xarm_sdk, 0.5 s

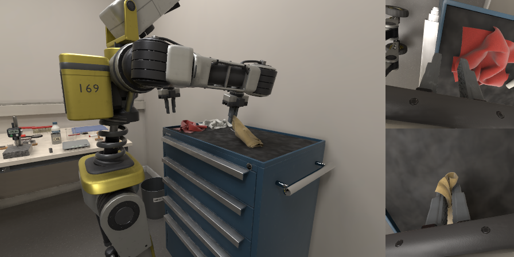R 523 -15 481, 3 21 -98, 99 -14 0, 8. L 352 283 506, 9 1 -100, 100 0 9, 25. Base. Camera -117 -626 614, 55 81 -20, 83 -56 0
right.set_servo_cartesian([522.6, -14.8, 481.3, -179.9, -12.2, 82.2])
right.set_gripper_position(65)
left.set_servo_cartesian([352.1, 282.7, 506.0, 174.7, -0.3, 90.1])
left.set_gripper_position(196)
base.move(0.0, 0.0, 0.0)

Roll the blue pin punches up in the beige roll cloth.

right.set_servo_cartesian([540.6, -32.1, 508.4, -180.0, -17.0, 75.2])
right.set_gripper_position(48)
left.set_servo_cartesian([352.2, 282.9, 506.1, 174.7, -0.3, 90.1])
base.move(0.0, 0.1, 0.0)
